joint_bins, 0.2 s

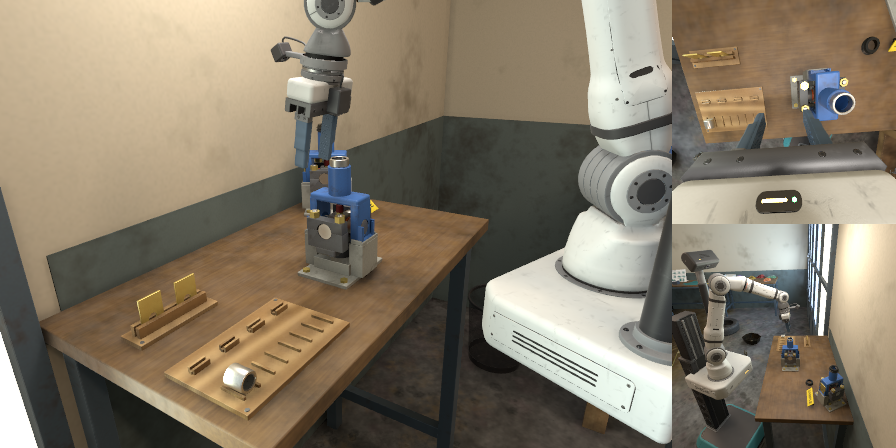R joints -53 10 106 -6 56 33, 374 377 244, 16 6 -99, 38 -93 0, 54. Torso joints 484. Base. Camera -253 770 407, 77 -53 -36, -57 -82 -2

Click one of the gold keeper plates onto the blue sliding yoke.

121 151 96 127 138 135 126 128 128 128 128
